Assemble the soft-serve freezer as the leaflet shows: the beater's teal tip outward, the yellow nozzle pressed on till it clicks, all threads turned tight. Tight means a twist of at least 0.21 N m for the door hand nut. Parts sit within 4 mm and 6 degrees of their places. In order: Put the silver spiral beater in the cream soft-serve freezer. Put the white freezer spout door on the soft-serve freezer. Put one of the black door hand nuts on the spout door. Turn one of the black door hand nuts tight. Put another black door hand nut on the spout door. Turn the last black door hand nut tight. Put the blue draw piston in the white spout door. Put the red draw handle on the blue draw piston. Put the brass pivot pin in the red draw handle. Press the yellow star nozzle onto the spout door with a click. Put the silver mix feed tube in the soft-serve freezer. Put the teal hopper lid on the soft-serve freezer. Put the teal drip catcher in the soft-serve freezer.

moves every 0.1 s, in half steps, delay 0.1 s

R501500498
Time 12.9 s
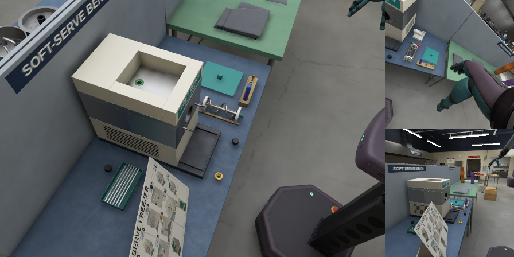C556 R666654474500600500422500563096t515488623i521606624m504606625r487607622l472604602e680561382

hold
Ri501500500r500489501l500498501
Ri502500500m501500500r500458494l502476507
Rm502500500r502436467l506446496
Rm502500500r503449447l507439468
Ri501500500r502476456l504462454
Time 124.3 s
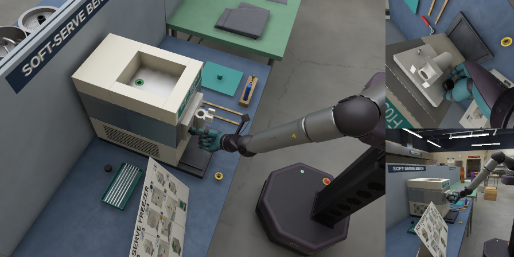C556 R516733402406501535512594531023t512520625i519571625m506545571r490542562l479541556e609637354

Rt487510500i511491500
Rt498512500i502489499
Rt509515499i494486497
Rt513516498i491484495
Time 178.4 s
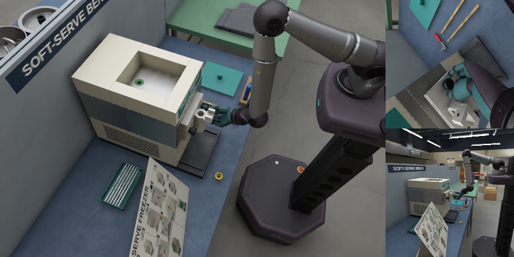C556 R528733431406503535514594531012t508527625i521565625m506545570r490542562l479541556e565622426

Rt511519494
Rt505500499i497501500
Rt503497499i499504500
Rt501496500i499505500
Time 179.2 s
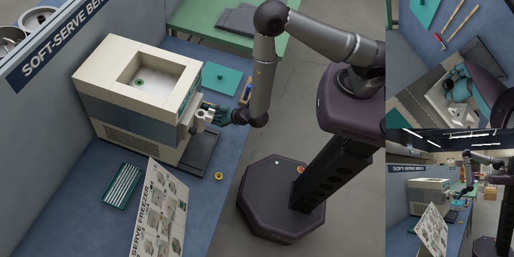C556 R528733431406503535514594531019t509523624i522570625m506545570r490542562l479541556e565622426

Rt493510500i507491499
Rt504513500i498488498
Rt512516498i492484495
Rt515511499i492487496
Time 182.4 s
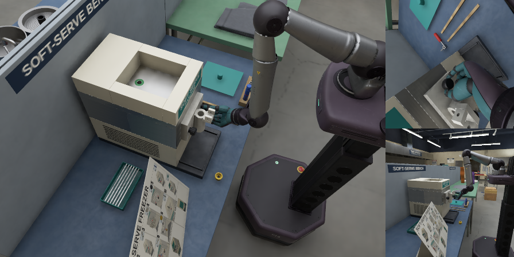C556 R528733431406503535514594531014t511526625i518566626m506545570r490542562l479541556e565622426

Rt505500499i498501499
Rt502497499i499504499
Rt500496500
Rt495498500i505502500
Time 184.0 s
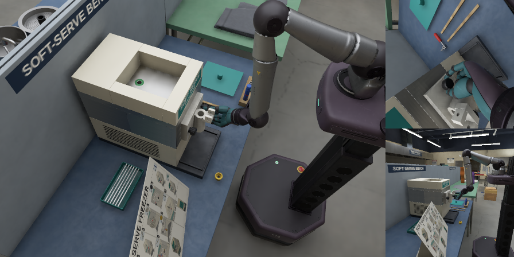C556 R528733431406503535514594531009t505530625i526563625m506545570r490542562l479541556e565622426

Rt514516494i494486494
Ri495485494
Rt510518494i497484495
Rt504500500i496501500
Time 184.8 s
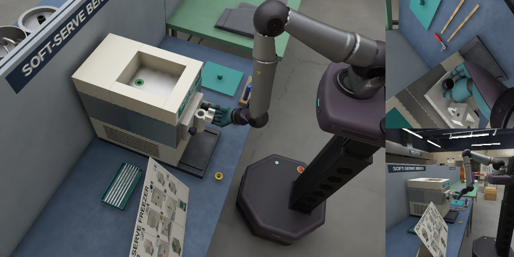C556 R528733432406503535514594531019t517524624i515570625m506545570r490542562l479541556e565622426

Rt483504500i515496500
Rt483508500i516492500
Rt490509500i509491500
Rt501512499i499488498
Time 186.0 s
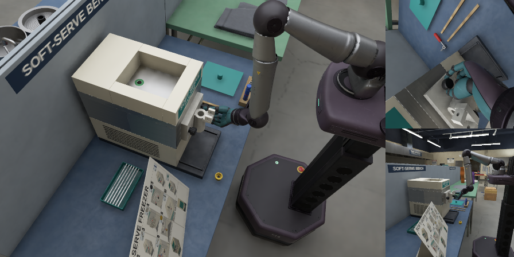C556 R528733431406503535514594531010t505529625i525563625m506545570r490542562l479541556e565622426

Ri494486495
Rt512518495i496485495
Rt510519494i498484495
Rt504499499i497503500
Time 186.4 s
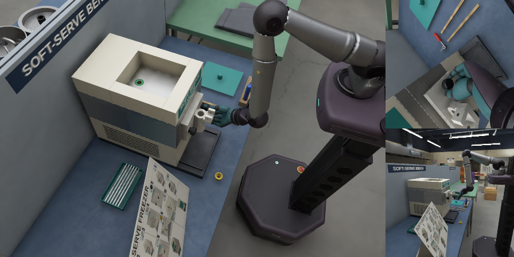C556 R528733431406503535514594531014t514527625i516566625m506545570r490542562l479541556e565623427

Rt503496499i499505500
Rt500496500i500505500
Rt493498500i506503500
Rt485502500i513498500
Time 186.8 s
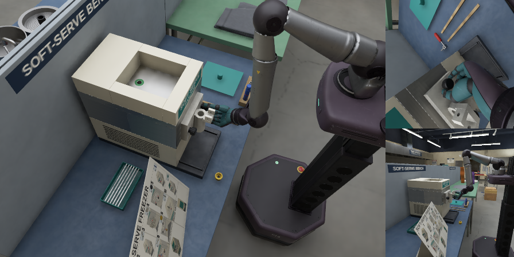C556 R528733432406502535514594531020t517523624i515571625m506545570r490542562l479541556e565623427

Rt482507500i517493500
Rt487509500i512491500
Rt497511500i503490499
Rt508515499i495486497
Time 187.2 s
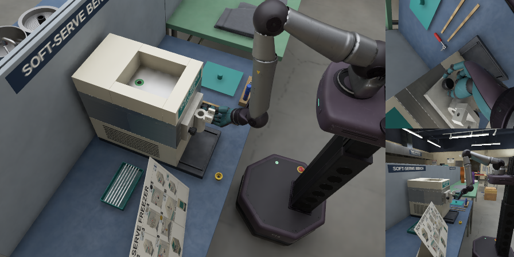C556 R528733431406502535514594531010t498529625i533564625m506545570r490542562l479541556e565623427

Rt513516498i491484495
Rt515511499i493488496
Ri492488495
Rt514511498
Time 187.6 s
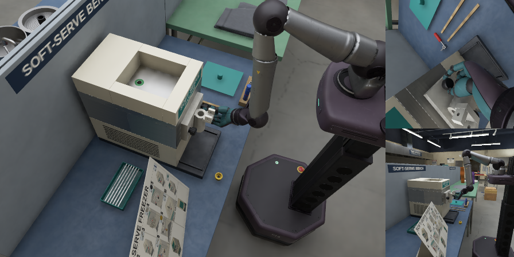C556 R528733431406503535514594531005t501532625i530561625m506545570r490542562l479541556e565623427

Rt514512496i492488494
Rt515513495i492487494
Rt515514495i492486494
Rt515516495i494485495
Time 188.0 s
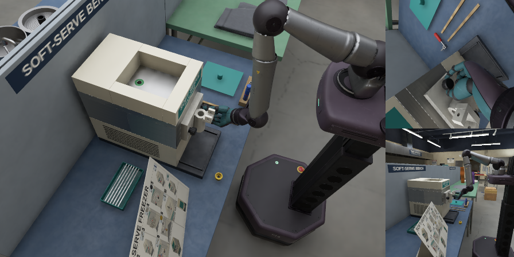C556 R528733431406503535514594531011t506528624i523564625m506545570r490542562l479541556e565623427

Rt513518495i495484495
hold
Rt505500500i497501500
Rt503497499i500504500
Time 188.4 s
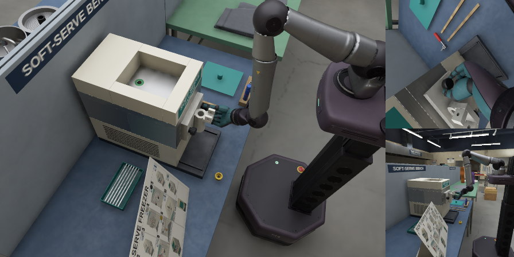C556 R528733431406503535514594531015t515526625i515567625m506545570r490542562l479541556e565623427

Rt502496499i500504499
Rt497498499i504503499
Rt488501500i510500500
Rt482506500i515495500
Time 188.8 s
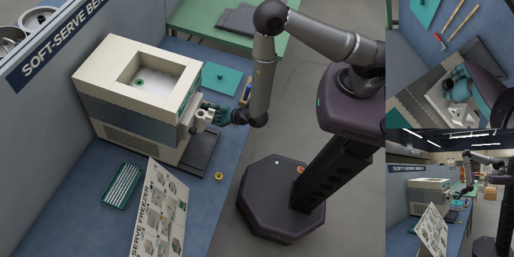C556 R528733432406503535514594531020t515523624i517571625m506545570r490542562l479541556e565623427

Rt484509500i515492500
Rt493510500i507490500
Rt504513499i498488498
Rt512516499i492484496
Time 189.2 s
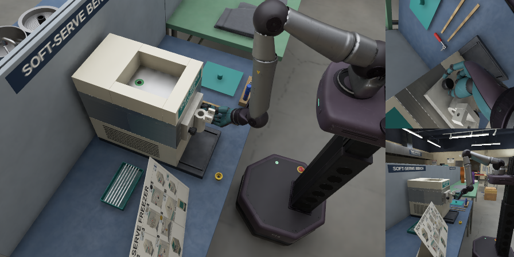C556 R528733431406502535514594531007t498531624i532562625m506545570r490542562l479541556e565623427

Rt515511499i492487496
hold
Rt514510498i492488495
Rt513512497i492487494
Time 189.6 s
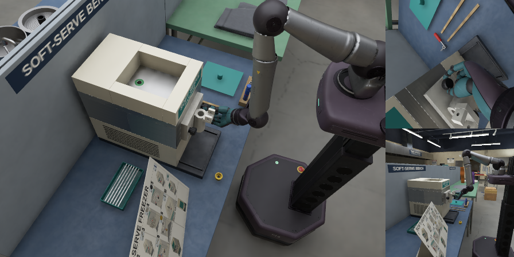C556 R528733431406503535514594531006t503532625i530561626m506545570r490542562l479541556e565623427

Rt514513496i492487494
Rt514514495i492486494
Rt514516494i493486494
Ri495485494
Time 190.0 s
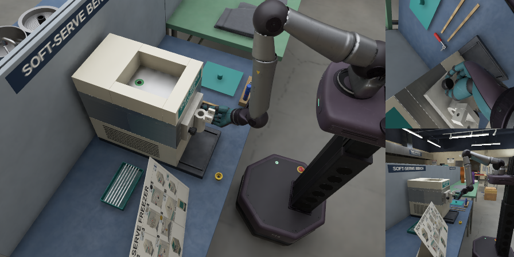C556 R528733431406503535514594531012t509528625i522565625m506545570r490542562l479541556e565623427

Rt510518495i497484495
Rt504500500i497501500
Rt503497500i498503500
Rt502495500i499505500
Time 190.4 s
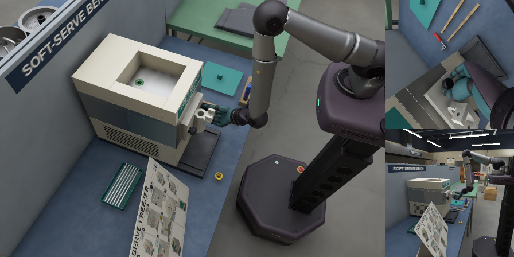C556 R528733431406502535514594531015t515526625i515568625m506545570r490542562l479541556e565623427

Rt499497500i501503500
Rt491499500i507501500
Rt484504500i514496500
Rt483508500i517493500
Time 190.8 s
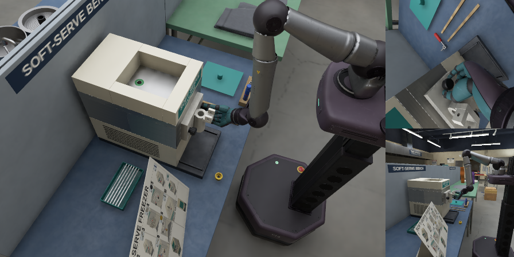C556 R528733432406502535514594531020t511523625i519571625m506545570r490542562l479541556e565623427

Rt489509499i511492499
Rt500511499i502489498
Rt509515499i493486497
Rt513516498i491484495
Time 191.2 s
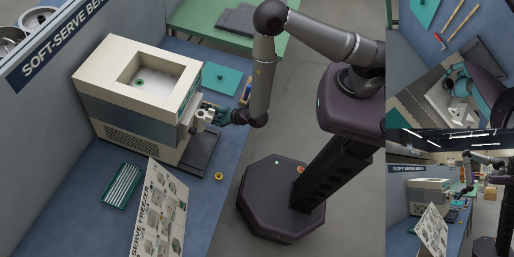C556 R528733431406502535514594531005t499533624i532560624m506545570r490542562l479541556e565623427

Rt514510499i493489496
Ri493489496
Rt514511497
Rt514512497i492488495
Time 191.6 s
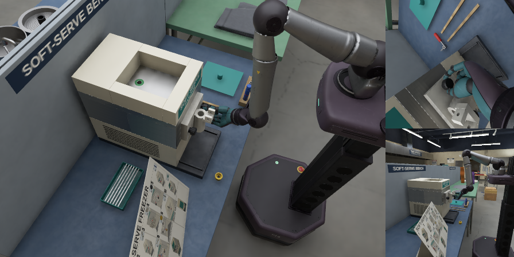C556 R528733431406503535514594531007t503531625i528561625m506545570r490542562l479541556e565623427

Rt514514495i492488494
Rt514515495
Rt513517494i494486494
Rt511518494i496485495
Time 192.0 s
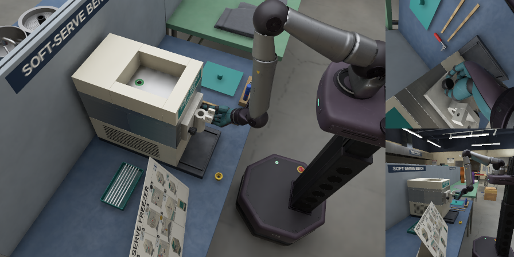C556 R528733431406503535514594531012t510528625i521565625m506545570r490542562l479541556e565623427

Rt510518494
Rt503499499i498502500
Rt502496499i499505500
Rt500496500i499505500
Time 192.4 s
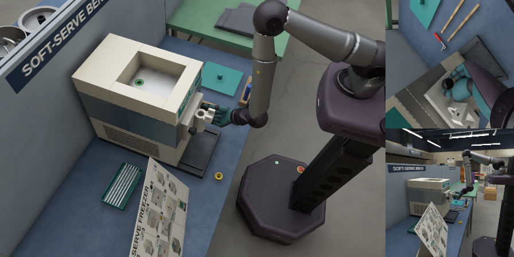C556 R528733431406502535514594531015t517526624i515567625m506545570r490542562l479541556e565623427

Rt494497500i504503500
Rt487501500i512499500
Rt482506500i517494500
Rt485509500i515492500
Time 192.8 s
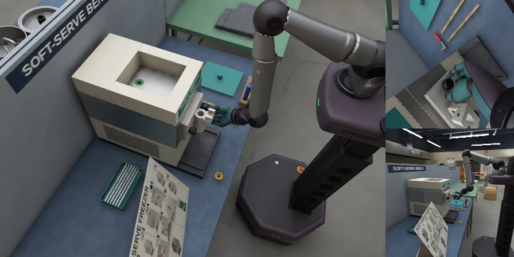C556 R528733431406503535514594531019t508523624i523570625m506545570r490542562l479541556e565623427

Rt494511500i505490499
Rt506514499i496487497
Rt513516498i491484495
Rt515511499i492488496
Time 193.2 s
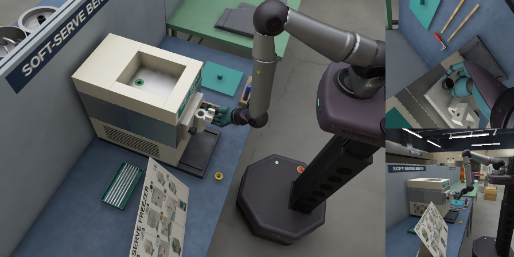C556 R528733431406502535514594531004t499534624i531560624m506545570r490542562l479541556e565623427

Rt514510499
Rt514510499i492488496
Rt514512497
Rt515513496i493487495
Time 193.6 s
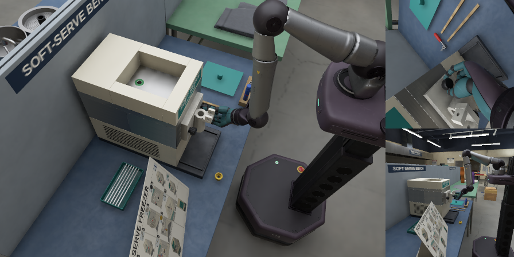C556 R528733431406503535514594531008t503531625i527562625m506545570r490542562l479541556e565623427

Rt515514495i493487494
Rt515516495i493486494
Rt514517494i494485494
hold
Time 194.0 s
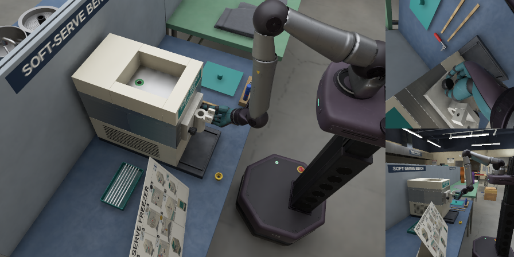C556 R528733431406503535514594531013t510527625i520566625m506545570r490542562l479541556e565623427

Rt506500499i496501500
Rt503498499i498504500
Rt502496500i498505500
Rt498497500i502503500
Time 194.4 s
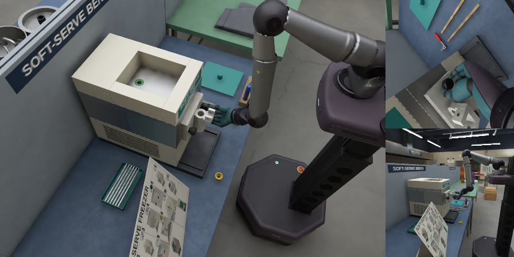C556 R528733431406502535514594531017t516524624i515569625m506545570r490542562l479541556e565623427

Rt490500500i509500500
Rt483505500i515496500
Rt483508500i516492500
Rt490509500i509491499
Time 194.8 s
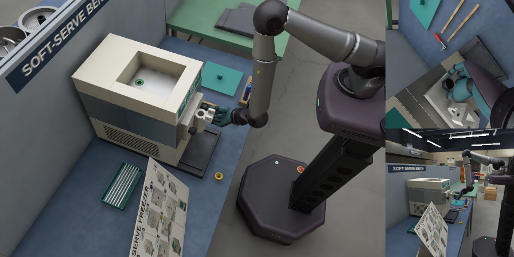C556 R528733431406502535514594531017t504525624i526569625m506545570r490542562l479541556e565623427

Rt502512499i500489498
Rt511516499i493485496
Rt513516498i491485495
Rt514510499i492488496
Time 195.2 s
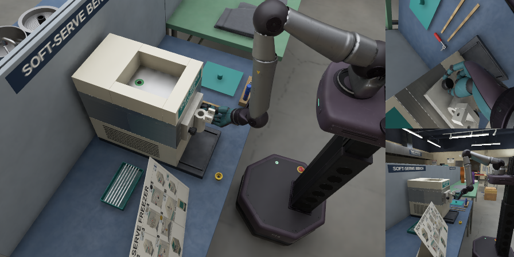C556 R528733431406503535514594531004t500533624i531560625m506545570r490542562l479541556e565623427

Rt514510499
Rt515511497i492488495
Rt515513497
R501498503t515514495i492487494
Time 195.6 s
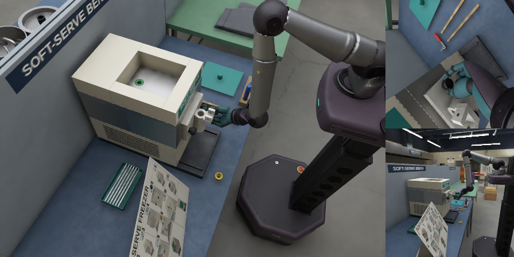C556 R528733431406503535514594531009t503530625i527563625m506545570r490542562l479541556e565623427

Rt515515495i493486494
Rt515517494i494485494
Ri496484495
Rt511519494
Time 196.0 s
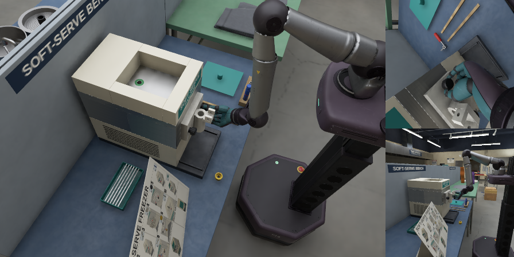C556 R528733431406503535514594531014t511526624i518566625m506545570r490542562l479541556e565623427

Rt504499500i498502500
Rt502496500i499504500
Rt500496500i500504500
Rt494498500i506502500
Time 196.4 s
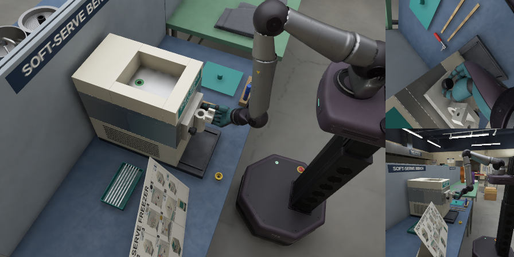C556 R528733431406503535514594531019t516524624i514570625m506545570r490542562l479541556e565623427

Rt486503500i513498500
Rt482507500i517493500
Rt487509500i513491500
Rt497511500i503490499
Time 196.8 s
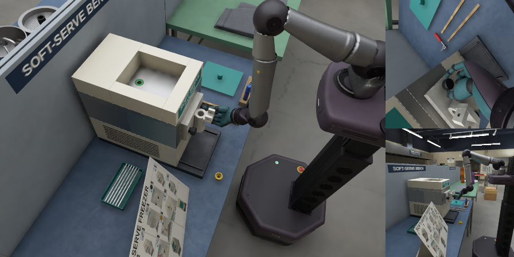C556 R528733432406503535514594531015t500526625i530567626m506545570r490542562l479541556e565623427

Rt508515499i495486497
Rt513517498i491484495
Rt515511499i493488496
Ri492488495
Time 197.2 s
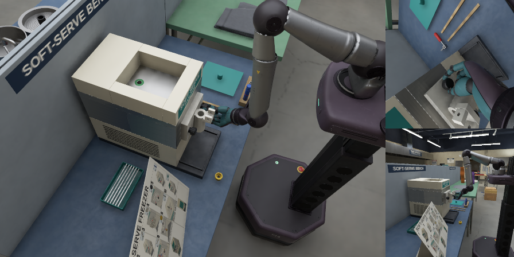C556 R528733431406503535514594531004t500533625i531560625m506545570r490542562l479541556e565623427

Rt514511498i492488495
Rt514512496i492488494
Rt514514495i492487494
Rt514515494i493487494
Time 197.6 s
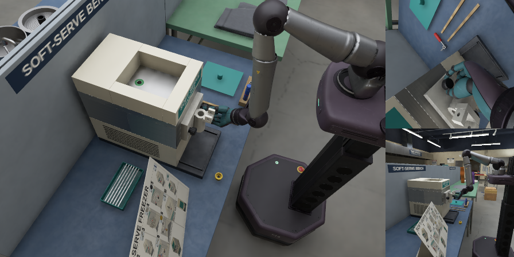C556 R528733431406503535514594531010t505529625i526563625m506545570r490542562l479541556e565623427

Rt513516494i494486494
Rt512518494i496485495
hold
Rt503500500i497502500
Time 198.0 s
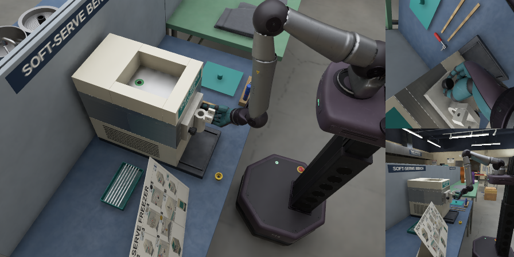C556 R527733431406503535514594531013t514527624i517566625m506545570r490542562l479541556e565623427

Rt502496500i498504500
Rt501495500i498505500
Rt497497500i503503500
Rt489501500i511500500
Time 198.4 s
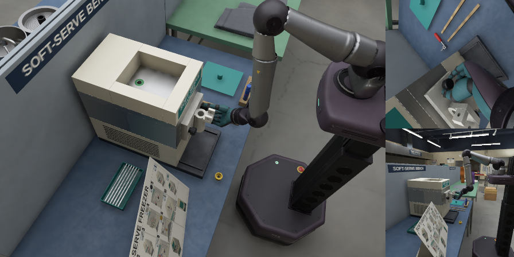C556 R528733432406503535514594531020t516523624i514570625m506545570r490542562l479541556e565623427

Rt483506500i516495500
Rt483509500i515492500
Rt492510499i507491499
Rt504513499i498488498
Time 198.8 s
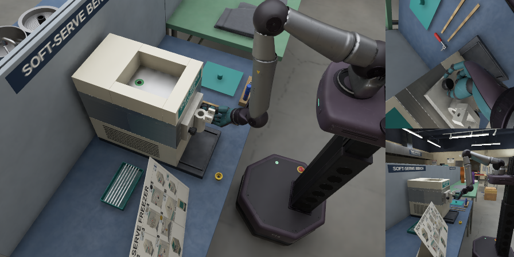C556 R528733432406503535514594531012t498528625i532565625m506545570r490542562l479541556e565623427

Rt512516498i492484496
Rt515511499i492488496
Rt514510499
Rt514510498
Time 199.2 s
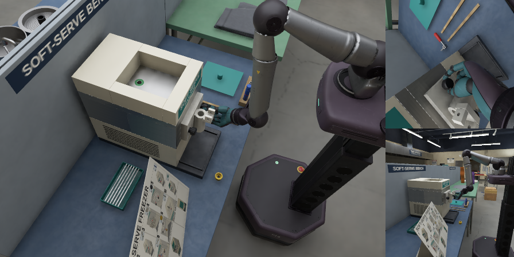C556 R528733431406503535514594531005t501533625i529560625m506545570r490542562l479541556e565623427

Rt514512497i493488495
Rt514513496i492488495
Rt514514495
Rt514516495i493486495
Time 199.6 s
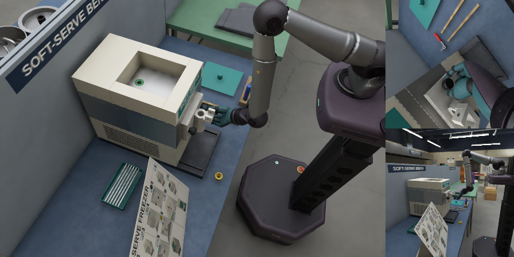C556 R528733431406503535514594531010t506529625i524563625m506545570r490542562l479541556e565623427

Rt513517494i495485494
hold
Rt505500500i497501500
Rt503498500i498503500
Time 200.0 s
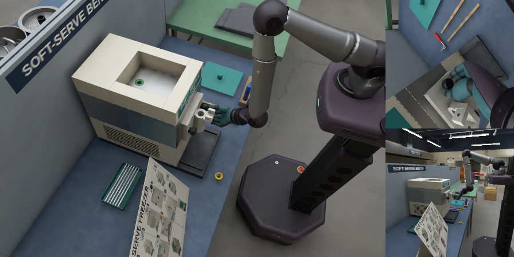C556 R528733431406503535514594531014t514527624i516566625m506545570r490542562l479541556e565623427

Rt502496500i498505500
Rt499497499i500504499
Rt492499500i508502500
Rt485503500i515497500
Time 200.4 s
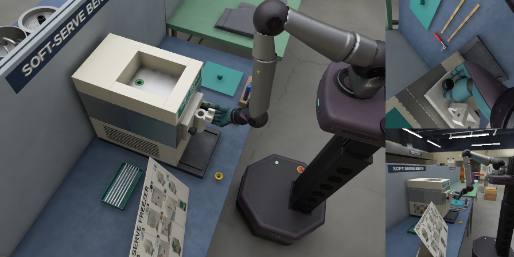C556 R528733432406503535514594531020t515523624i515571625m506545570r490542562l479541556e565623427

Rt483508500i517493500
Rt489509500i511491500
Rt499512500i501489499
Rt509515499i493485497
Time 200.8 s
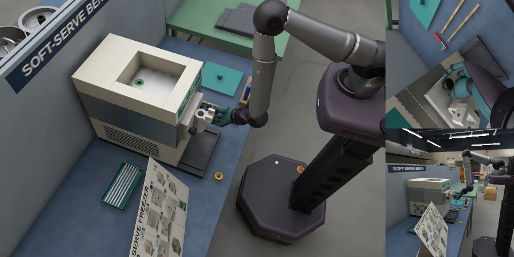C556 R528733432406503535514594531009t498530625i533563625m506545570r490542562l479541556e565623427

Rt513516498i491484495
Rt515511499i493488496
Rt515510498i493489495
Ri492489495
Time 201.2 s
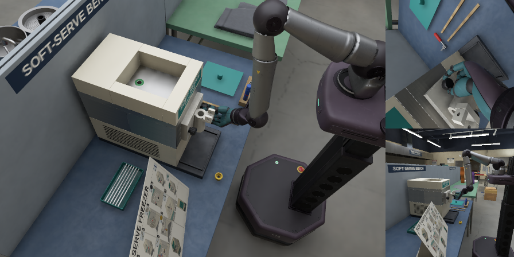C556 R528733431406503535514594531005t501532625i530560625m506545570r490542562l479541556e565623427

Rt514512496i491488494
Rt514514495i492487494
Rt515515495i493487494
Rt514517495i494486495
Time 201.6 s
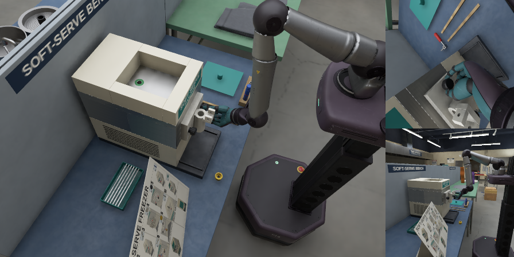C556 R528733432406503535514594531011t507528624i523564625m506545570r490542562l479541556e565623427

hold
Rt511519494i498484495
Rt504499499i497502500
Rt503496499i498505500
